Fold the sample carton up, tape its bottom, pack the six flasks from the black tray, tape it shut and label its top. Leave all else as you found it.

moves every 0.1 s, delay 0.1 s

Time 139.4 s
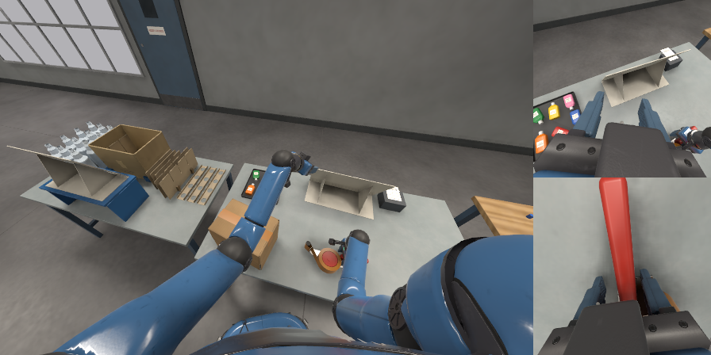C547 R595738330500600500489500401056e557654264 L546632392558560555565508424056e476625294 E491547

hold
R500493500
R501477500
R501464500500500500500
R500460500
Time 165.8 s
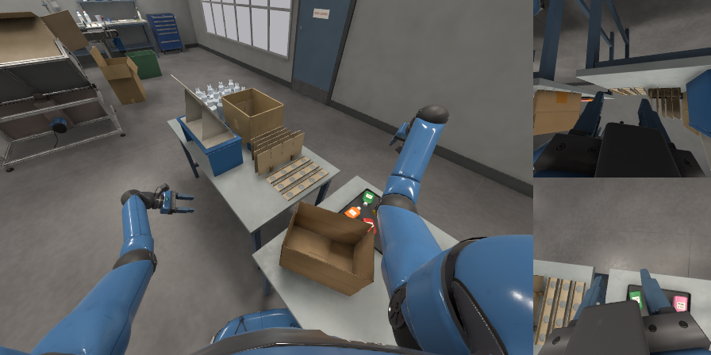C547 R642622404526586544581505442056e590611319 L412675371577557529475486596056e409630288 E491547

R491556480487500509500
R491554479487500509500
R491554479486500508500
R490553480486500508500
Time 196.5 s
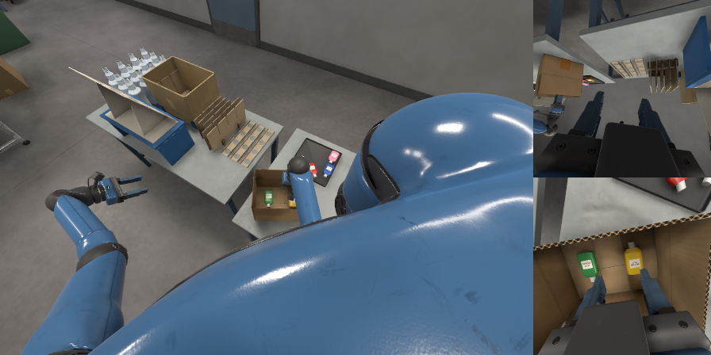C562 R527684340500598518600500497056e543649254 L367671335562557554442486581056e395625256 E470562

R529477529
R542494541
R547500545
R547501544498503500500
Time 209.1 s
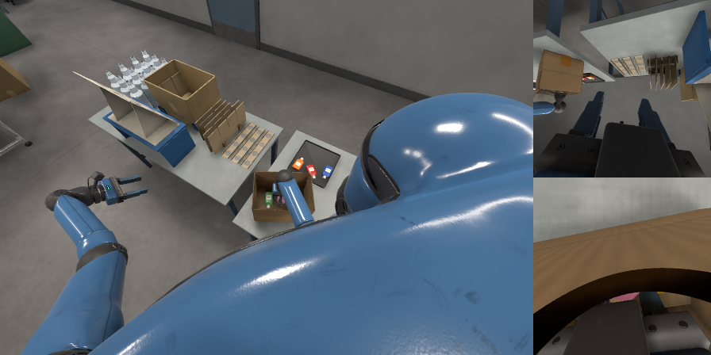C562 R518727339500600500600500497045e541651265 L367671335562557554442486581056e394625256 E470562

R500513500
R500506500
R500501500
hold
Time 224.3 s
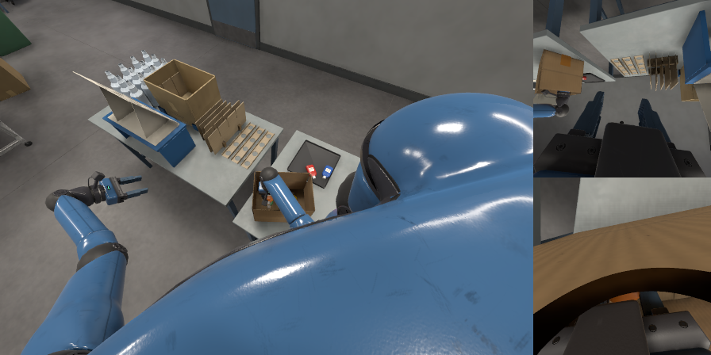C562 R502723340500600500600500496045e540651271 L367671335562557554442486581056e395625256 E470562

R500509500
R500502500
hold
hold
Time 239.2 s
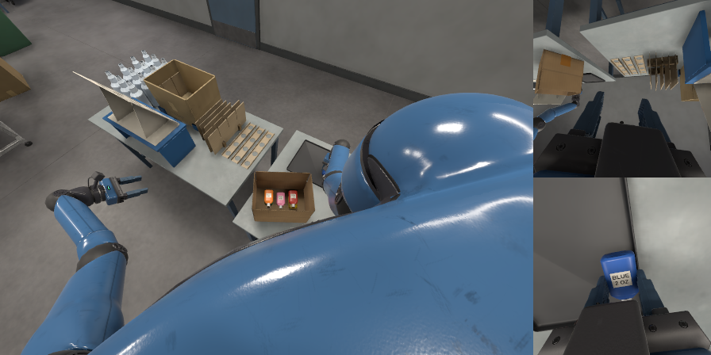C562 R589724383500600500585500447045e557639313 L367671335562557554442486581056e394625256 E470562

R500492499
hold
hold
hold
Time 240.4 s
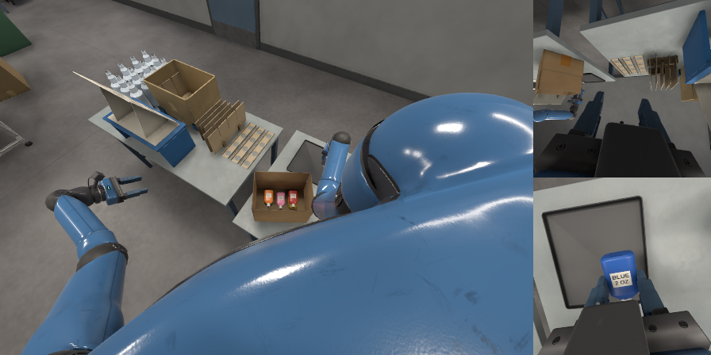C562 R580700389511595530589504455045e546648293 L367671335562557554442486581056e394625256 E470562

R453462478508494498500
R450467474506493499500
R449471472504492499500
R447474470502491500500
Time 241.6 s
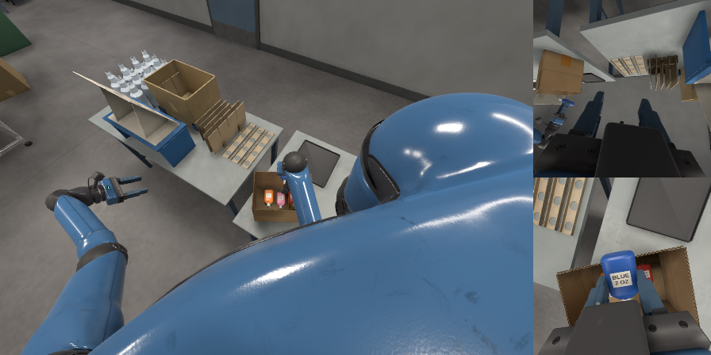C562 R519676344501595532600501495045e546649256 L367671335562557554442486581056e395625256 E470562

hold
R500501500499500500500
hold
R500514499495500500500
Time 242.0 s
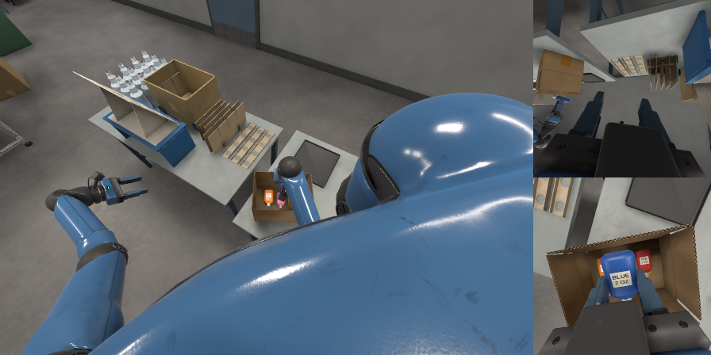C562 R518678341501596528600500496045e546649256 L367671335562557554442486581056e394625256 E470562

R500538496488500501500
R500553495484500501500
R500558496484499501500
R500557497487500501500
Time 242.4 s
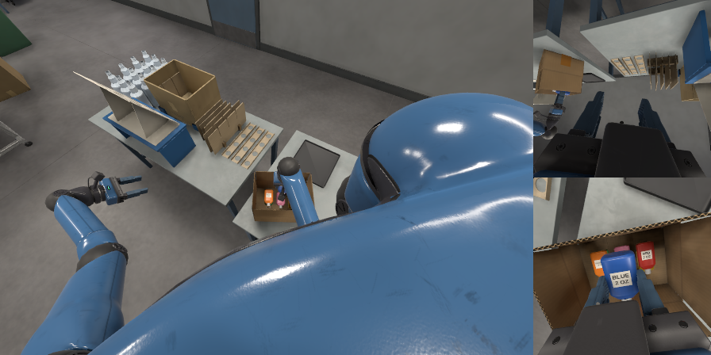C562 R518696340500600509600500496045e543650261 L367671335562557554442486581056e394625256 E470562

R500557498493500500500
R500547498498500500500
R500530498
R500519499
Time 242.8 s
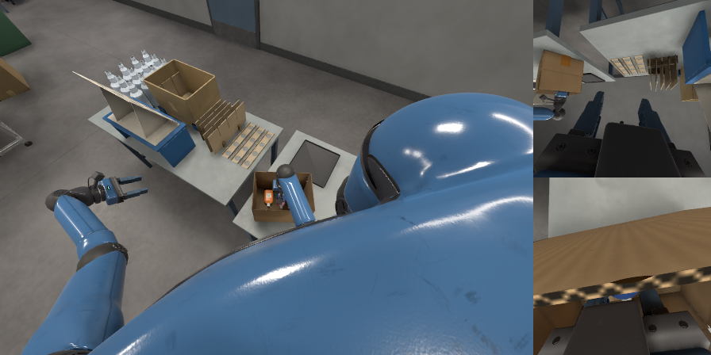C562 R518718339500600499600500496045e542650263 L367671335562557554442486581056e395625256 E470562

R500517500
R500513501
R500506500
hold
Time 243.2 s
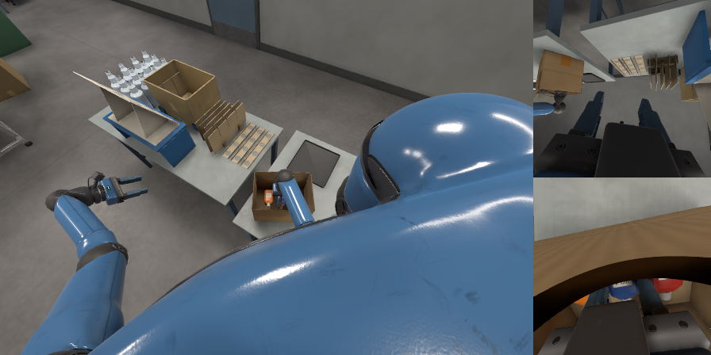C562 R518725339500600500600500496045e541651264 L367671335562557554442486581056e394625256 E470562

hold
hold
R500500500500500500514
R500500500500500500511
hold
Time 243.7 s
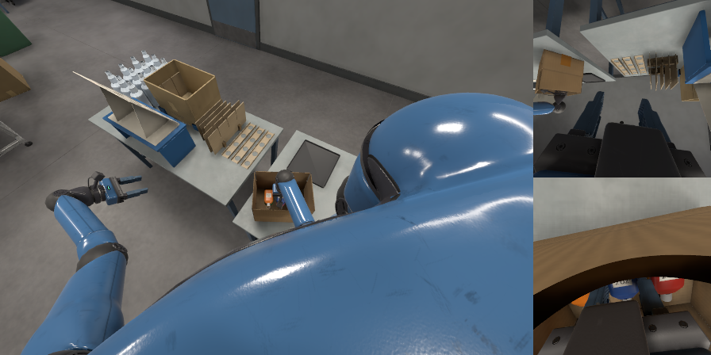C562 R518725339500600500600500496045e541651264 L367671335562557554442486581056e394625256 E470562

hold
hold
hold
R500487500
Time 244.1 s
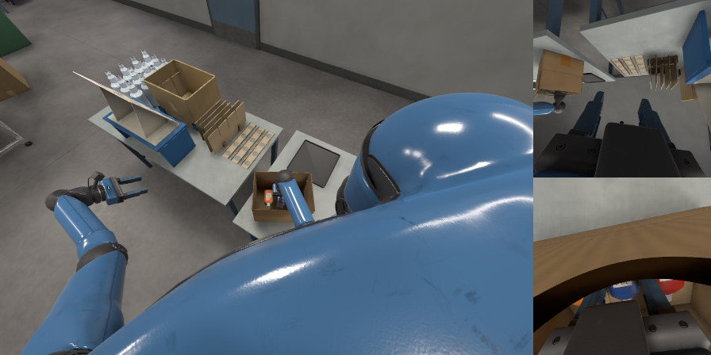C562 R518725339500600500600500496056e541651264 L367671335562557554442486581056e394625256 E470562

R500466500
R500452501
R500448501502500500500
R500447502506500500500
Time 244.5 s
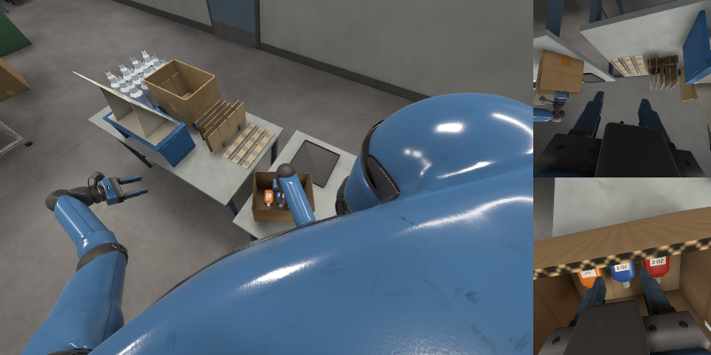C562 R518706339500600502600500496056e542650262 L367671335562557554442486581056e394625256 E470562

R500447503511500499500
R501447504515500499500
R501447504516500499500
R501459503512500499500
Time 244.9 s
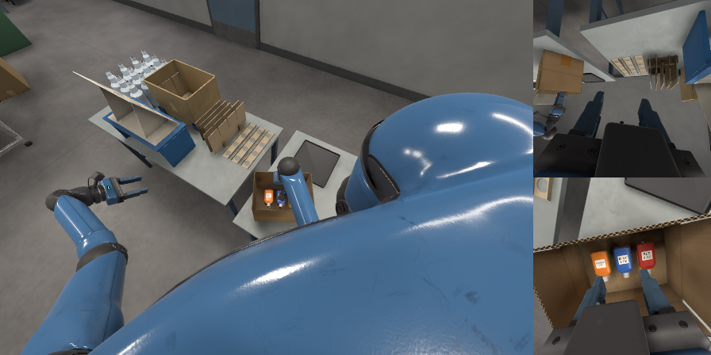C562 R518683341501598522600500496056e545649257 L367671335562557554442486581056e394625256 E470562

R500481501506500500500
R500496501
hold
hold
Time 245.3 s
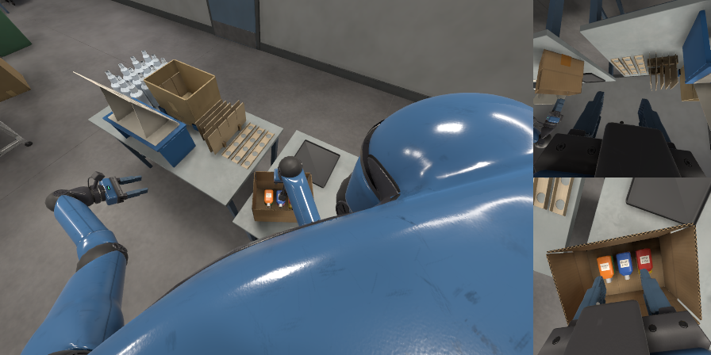C562 R518678341501596527600500496056e546649256 L367671335562557554442486581056e394625256 E470562

hold
R500499500500500500460 L507503498501512511538
R500499500500500500460 L514507497501525522500
R501500500500500500460 L516509498501529525500
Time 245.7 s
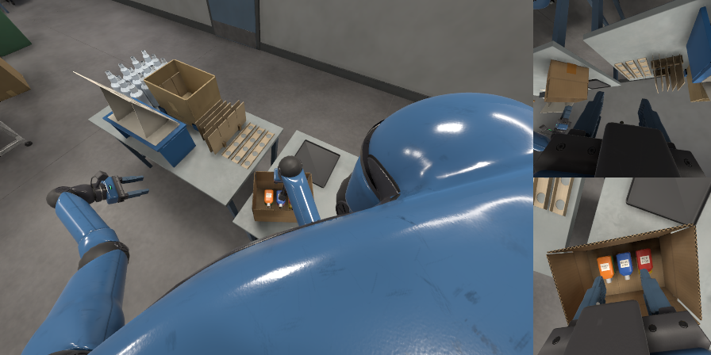C562 R518678341501596527600500496056e546649256 L370673335561566544461477589056e397625259 E470562

L515509498501529525500
L514509498500529525500
R500500500500500500460 L513508498500529525500
R500500500500500500473 L512507498501529525500
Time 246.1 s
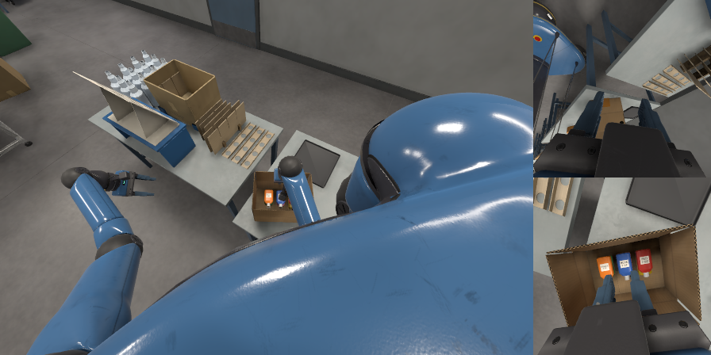C562 R518678341501596527600500496016e545649256 L376677333545587520514471595063e404628263 E470562

L512508499501528525500
L512507500501529525500
L511507501501529525500
L510506501501528525500
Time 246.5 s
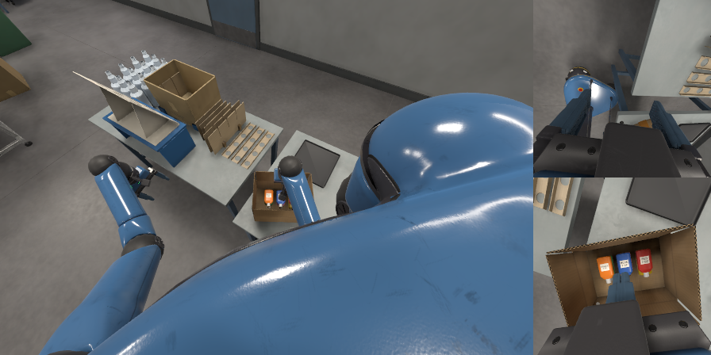C562 R518678341501596527600500496000e545649256 L381680333515599509562484577094e416634262 E470562

L510505501501527524500
L506503501501517515500
L502501500
R499499499
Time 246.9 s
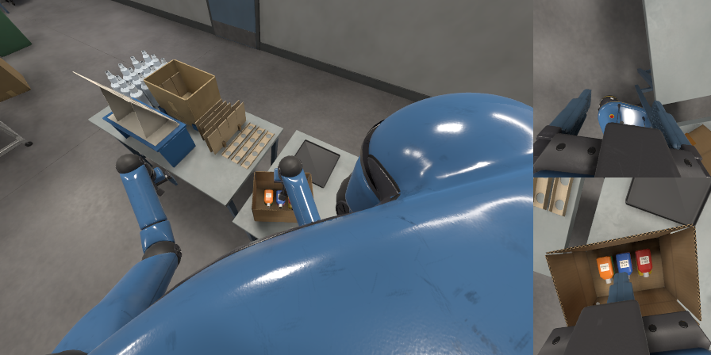C562 R518678341501596527600500496000e545649256 L384681334494599509582500557094e424639259 E470562

hold
hold
hold
L500499500
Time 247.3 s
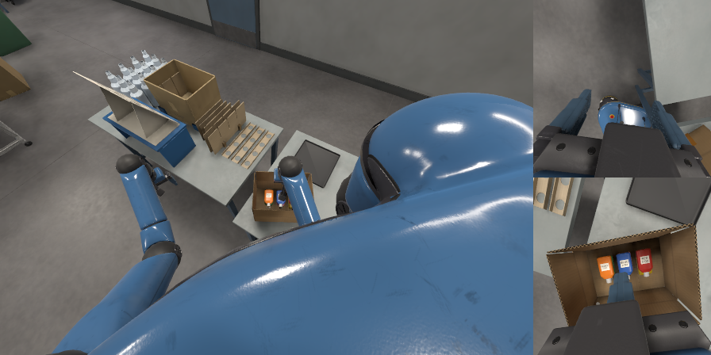C562 R518678341501596527600500496000e546649256 L384681334494599509582500558094e424638259 E470562

hold
R500500500
hold
hold
hold
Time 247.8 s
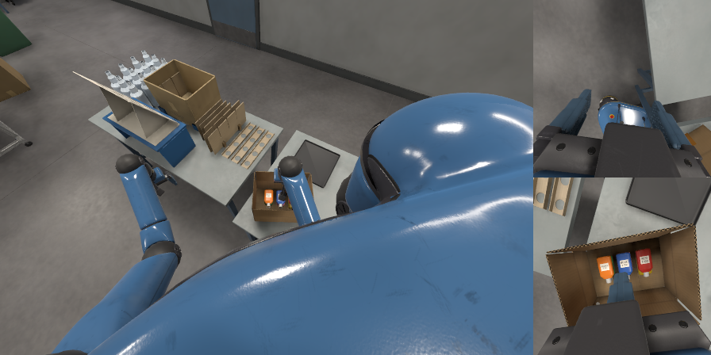C562 R518678341501596527600500496000e546649256 L384681334494599509582500558094e424638259 E470562

B497499494
B492498482
L501499499 B486497469
B481496458
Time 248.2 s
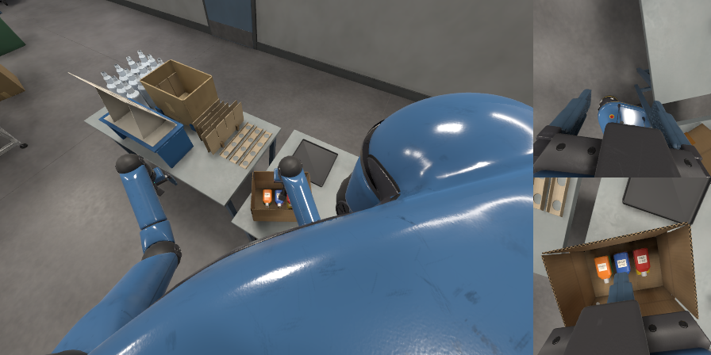C562 R518678341501596527600500496000e548649254 L384682334494599509582499558094e426638259 E470562

B477495448
B473494439
B469494432
B467494428
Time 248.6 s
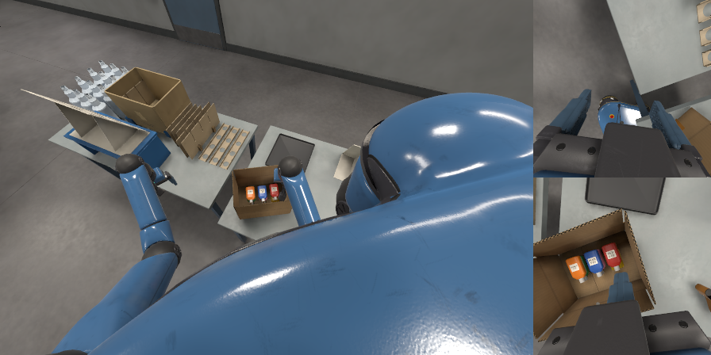C562 R518678341501596527600500496000e548649253 L384681334494599509582500558094e426638260 E470562

B467494426
B467494426
B468494428
B471494434
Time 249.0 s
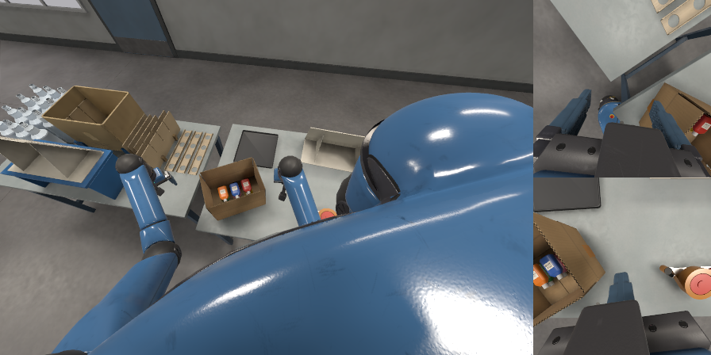C562 R518678341501596527600500496000e547649253 L384681334494599509582500558094e426638260 E470562

B474495440
B477495449
B482496459
B488497472
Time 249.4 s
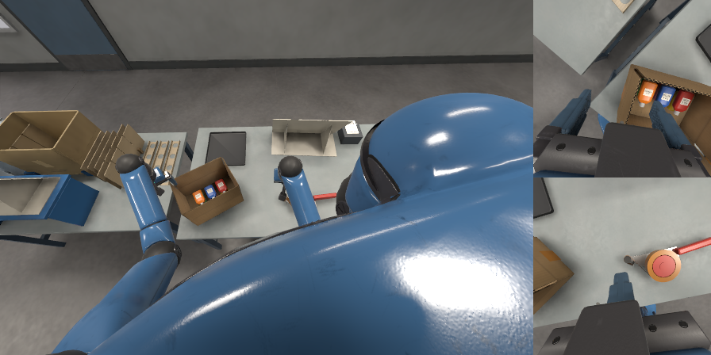C562 R518678341501596527600500496000e546649255 L384681334494599509582500558094e424638260 E470562

B493498484
hold
hold
hold
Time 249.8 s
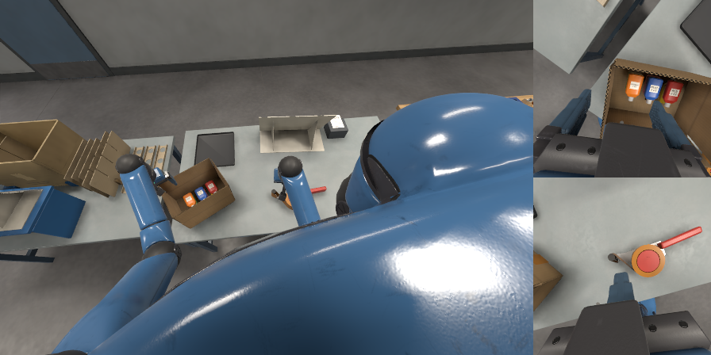C562 R518678341501596527600500496000e545649256 L384681334494599509582500558094e423638260 E470562

hold
hold
hold
R483504507503485503500 L499502496
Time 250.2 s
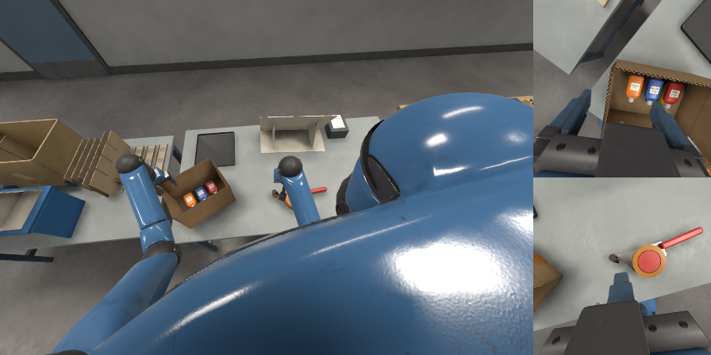C562 R518678341501596527600500496000e546649256 L384681334494599509582500558094e424638259 E470562

R465508516506469506500 L498506494500499500500
R459509518508464507500 L498505496
R459508517508464507500
R459508516508463507500
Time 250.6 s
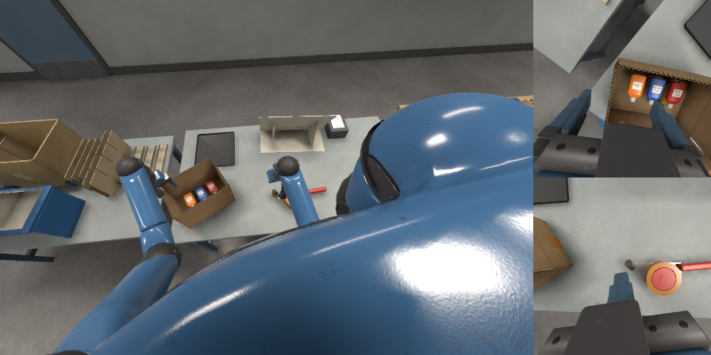C562 R504682347481593531592506539000e544650259 L383683332494599509581500559094e424639258 E470562

R460508515508463507500
R460508515508463508500
R460508515507463508500
R461508514507464507500
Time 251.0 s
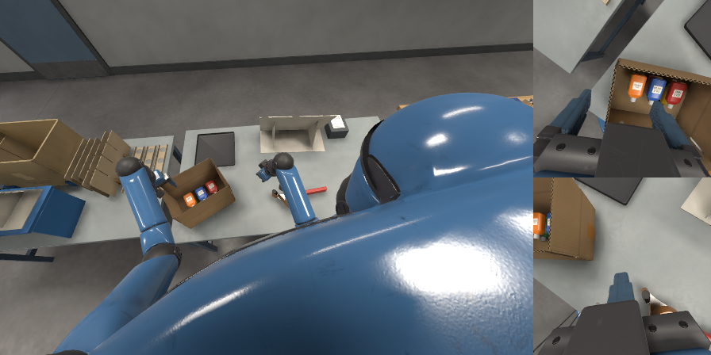C562 R486685354455586523556507582000e540651270 L383683332494599509581500559094e424639258 E470562

R461508513508464507500
R461508513508463507500
R462508512508463507500
R463507512507464508500
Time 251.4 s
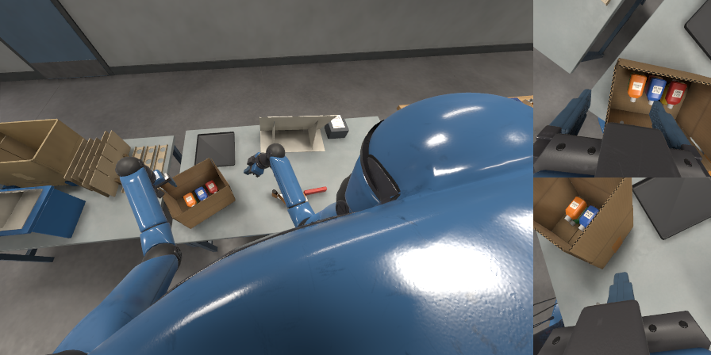C562 R469689360439579503504499600000e533650287 L383683332494599509581500559094e424639258 E470562

R464508512507464507500
R465508512508464507500
R468507511507467507500
R481503507504479504500
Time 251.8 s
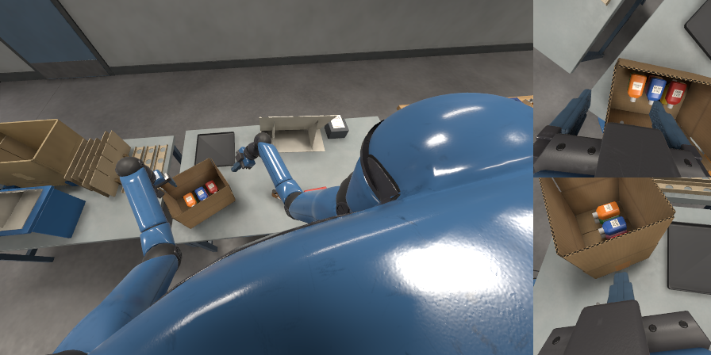C562 R453693365436573476452486587000e522641309 L383683332494599509581500559094e424639258 E470562

R494500501502493501500
hold
hold
hold
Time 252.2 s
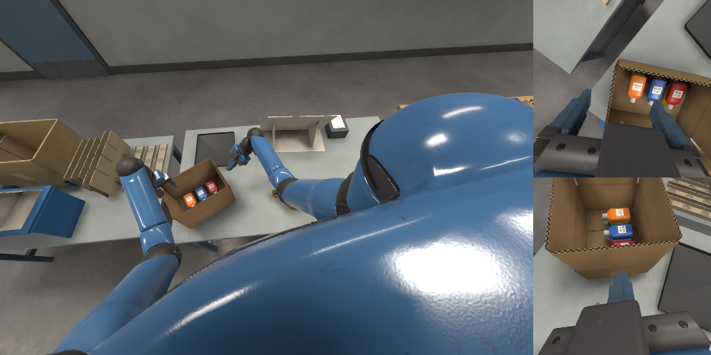C562 R450694366438573471442483580000e520640312 L383683332494599509581500559094e424639258 E470562

hold
R500501501
R500501501
L500500500
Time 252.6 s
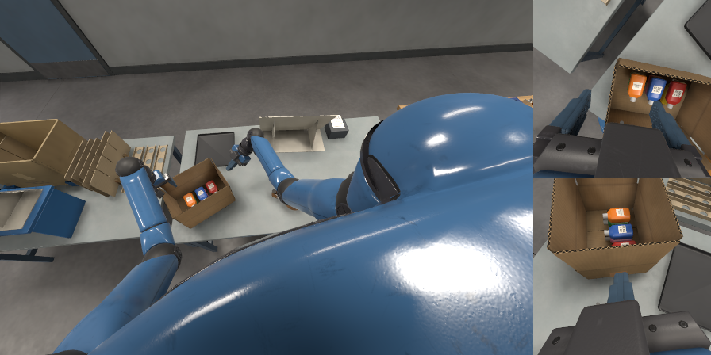C562 R450694366438573471442483580000e520640312 L383683332494599509581500559094e424639258 E470562

R501500500
hold
hold
R492499494 L504513504
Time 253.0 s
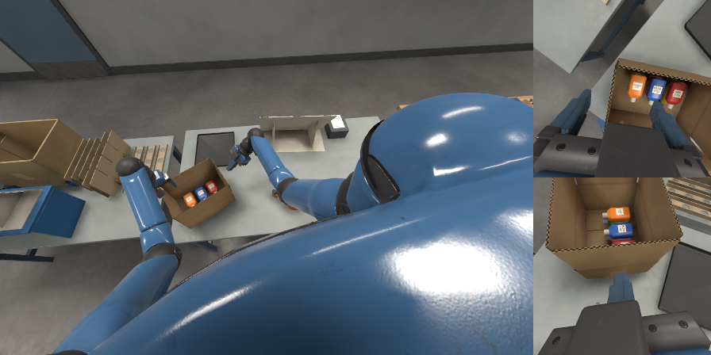C562 R450694367438573471442483580000e520640312 L383683332494599509581500559094e424639258 E470562

R485499489500501500500 L508525509500501500500
R485499488 L510518509
R486499489 L512505509
R484501488 L517501511
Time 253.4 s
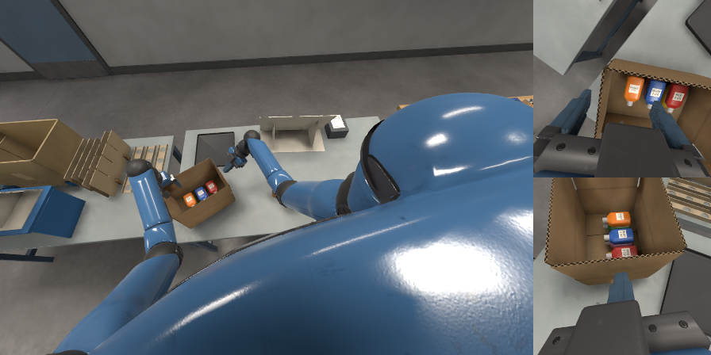C562 R445694363438573472443483580000e519641309 L387690335494599509582500558094e426639259 E470562

R481503486 L520502514
R480507485 L521505515
R480510486 L520508514
R482514487 L519511513
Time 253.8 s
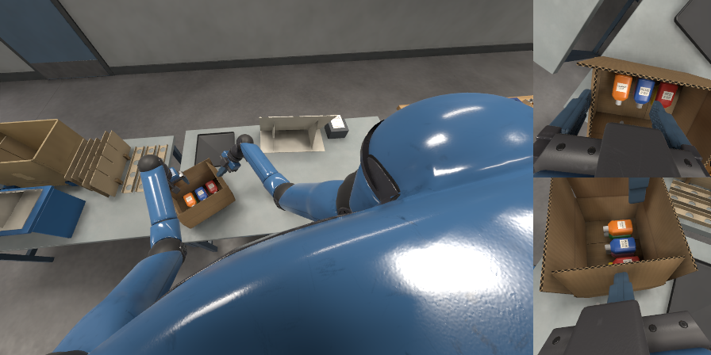C562 R437696357438573471443483580000e516641307 L395692341493599509582500558094e428638263 E470562

R484517488 L518514512
R487520490 L515516511
R490523492 L513518510
R494522495 L511520508
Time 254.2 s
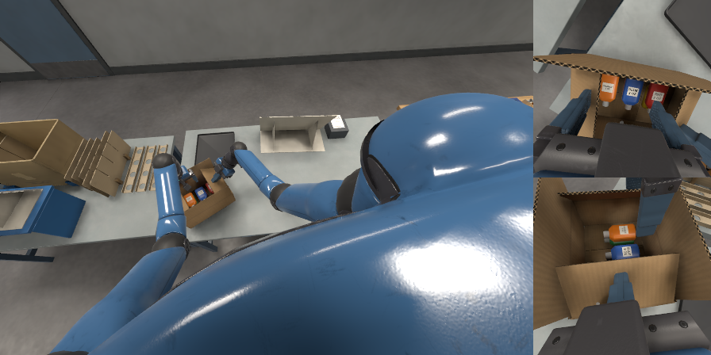C562 R430703353438573471443483580000e512640308 L401698346493599508582501558094e430636266 E470562

R497518498 L509523506
R499511499 L506525505
R503502501 L504524503
R516488508 L502515501
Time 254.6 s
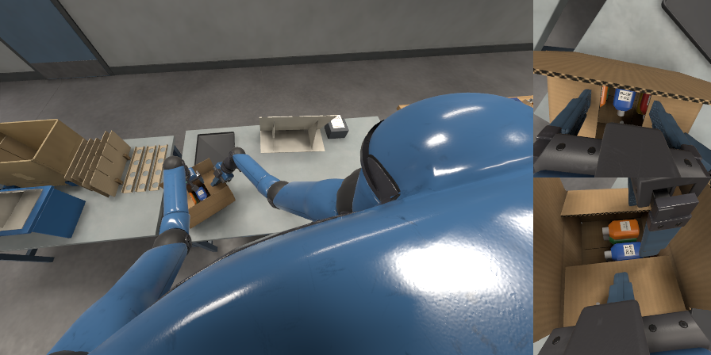C562 R429708352438573471443483580000e511639308 L405708349494599508582500558094e431634269 E470562

R530475517
R536468521
R538468519
R539474506
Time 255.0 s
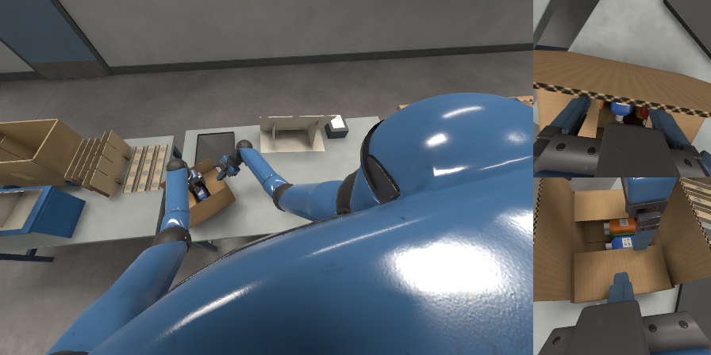C562 R442698358438573472443483581000e519642307 L405710349494599509582500558094e431634269 E470562

R539481490
R537491474
R532499462500500500500
R525503455
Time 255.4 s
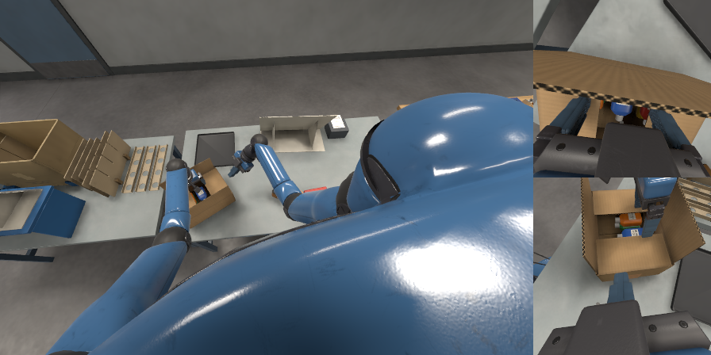C562 R458691352438573472443483581000e529648293 L405710349494599509582500558094e431634269 E470562

R516503454
R493501458
R471499464
R460497468
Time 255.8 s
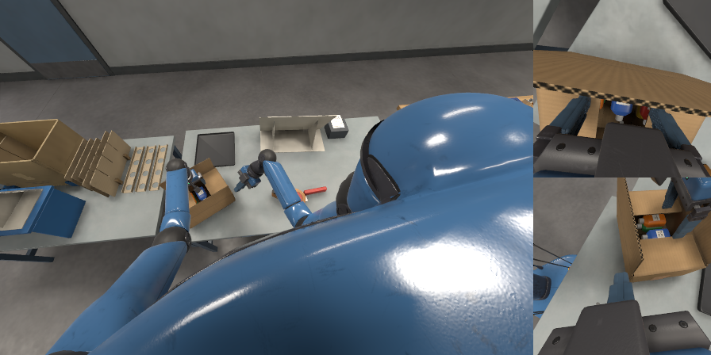C562 R459692333438573472444482581000e535651279 L405710349494599509582500558094e430634269 E470562

R459497474
R469498493
R480499512
R485501521
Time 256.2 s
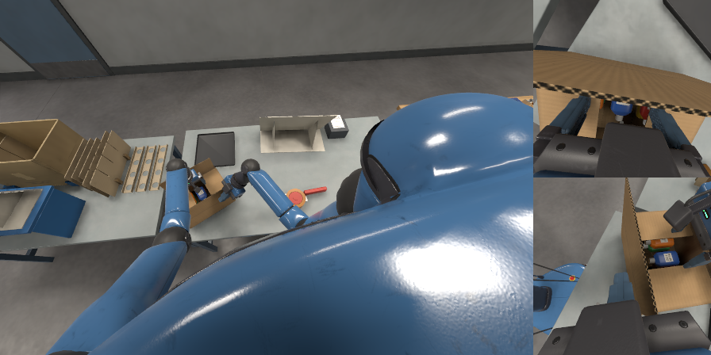C562 R444691326438573472443483581000e531650282 L405710349494599509582500558094e431634269 E470562

R486503522
R487506520
R487510519
R487515518
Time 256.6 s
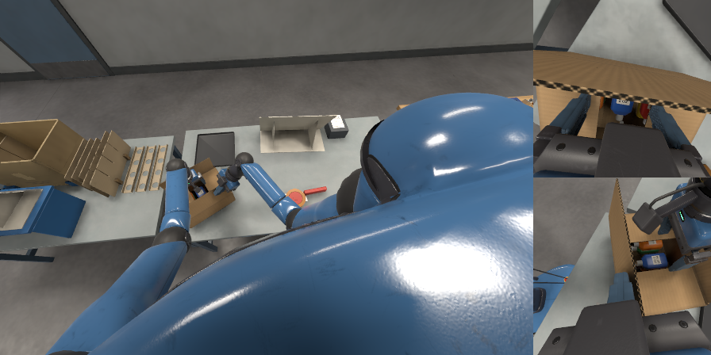C562 R438692334438573471443483580000e524648290 L405710349494599509582500558094e430634269 E470562

R488519517
R490523514
R493526510
R496528506
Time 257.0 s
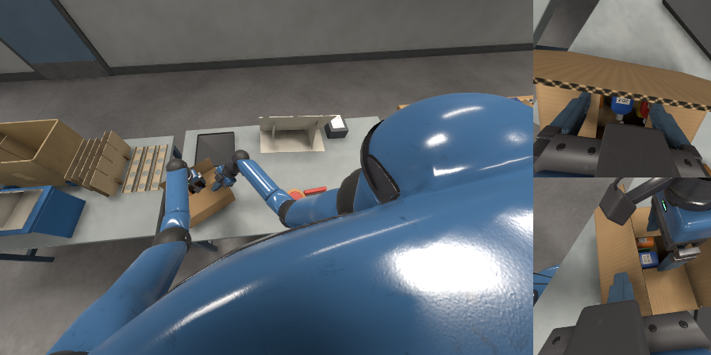C562 R434699341437572472443482580000e520646296 L405710349494599509582500558094e431634269 E470562

R498526503 L499498499
R500518500 L499482500
L499465500
L500456500
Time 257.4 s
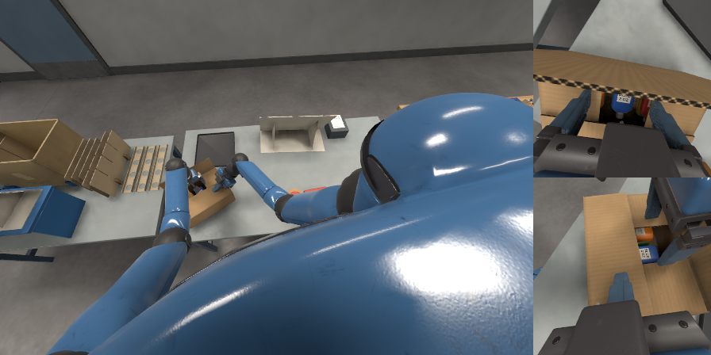C562 R433707343437572472444482581000e518645298 L405705349494599509582500558094e431635267 E470562

L500455500
L497456505
L494460512
L488472524
